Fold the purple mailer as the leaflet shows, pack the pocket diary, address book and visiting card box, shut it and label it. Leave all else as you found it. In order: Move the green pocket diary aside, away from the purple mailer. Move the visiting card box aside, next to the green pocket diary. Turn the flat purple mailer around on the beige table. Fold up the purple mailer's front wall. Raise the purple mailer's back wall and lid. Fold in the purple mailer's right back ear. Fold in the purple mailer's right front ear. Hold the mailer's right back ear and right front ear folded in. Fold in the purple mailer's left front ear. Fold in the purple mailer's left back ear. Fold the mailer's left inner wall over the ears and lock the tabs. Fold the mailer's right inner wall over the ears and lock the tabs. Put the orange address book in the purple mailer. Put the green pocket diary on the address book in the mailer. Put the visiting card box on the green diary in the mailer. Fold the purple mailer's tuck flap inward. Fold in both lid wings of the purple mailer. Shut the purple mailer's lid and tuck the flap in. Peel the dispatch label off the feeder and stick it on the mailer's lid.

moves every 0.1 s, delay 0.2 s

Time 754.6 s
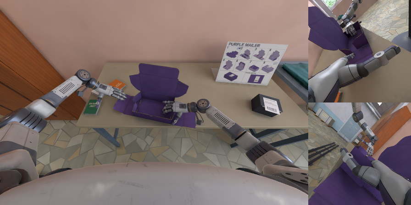C554 R522655343453587512413452508012t608560558i525588624m507585624r487577621l465621588e605610270 L425645365500600500400500501096t623481542i527356596m505347602r482355597l462377585e381584293 E500554

Ri497496501m495494503l495503496 L538508479500492500500
Ri496495501m495493503r499500499l496503496 L531504477500490501500i499497496m500499499
Ri496493501m495493503l498503495 L527501480500488503500i498496494m500498498
Ri497492500m496491502l500503495 L521497485499488504500m500498498
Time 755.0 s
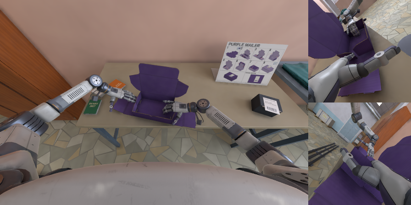C554 R522655343452587510413451508010t608560559i521584626m504585625r488577622l458624584e605610270 L441647358499600500401499489096t623481542i527355595m504347603r482355597l462377585e379587289 E500554

Ri499493499m498489500l503504495 L518496488499488504500i500498497m500498498
Ri502496499m500487499l505504495 L517495491498488504500i501499499m501499499
L518496493498487504500
L519496495498487504500i501500501m502500501
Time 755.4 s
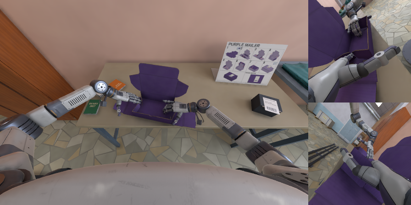C554 R522655343451587510414450508008t608560559i519581625m501584626r487577621l460628579e605610270 L448646352493600499404493473096t623481542i526353593m504346601r482355597l462377585e377585287 E500554

L519497495499487503500i500501502m501501501
L519497496499487503500i500502503e505500507
L519498497498487502500i500502503m500495494
L517500500498489502500i500500499m499495494
